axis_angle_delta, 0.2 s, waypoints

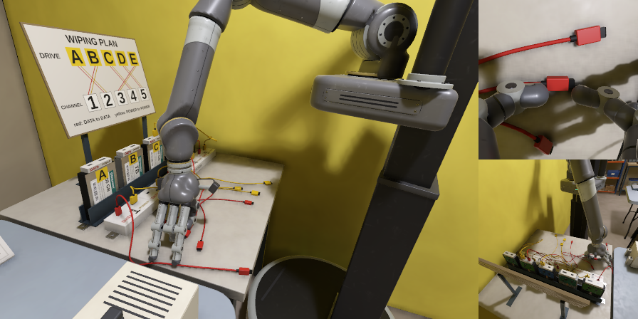R 346 408 7, -16 9 -98, -37 92 14, 23, tips 0 -22 157, 30 101 174, 0 24 160, -30 100 175. Base. Camera -54 755 454, 52 -76 -39, -80 -59 8

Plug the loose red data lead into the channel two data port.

position: 0.1 0.0 -0.2; rotation: -0.04 -0.66 -0.75 0.3; gripper: 0.9; thumb: 0.0 0.2 0.0; index: 0.0 0.0 0.0; middle: 0.0 -0.6 -0.3; ring: 0.0 -0.1 0.0
base: 0.0 0.0 0.0
